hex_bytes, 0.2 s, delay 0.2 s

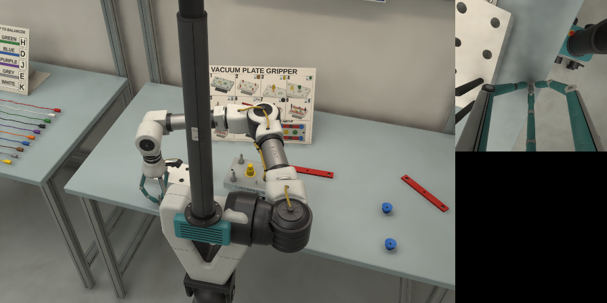R -264 1218 1059, 0 100 0, -43 0 -90, 20, tips 0 -16 199, 15 8 199, -13 8 200. Base. Camera 1246, -2 68 73, 100 2 0

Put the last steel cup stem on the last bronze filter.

800800800800800800FFF80082C8007E07F180082D7EA7FB800800800
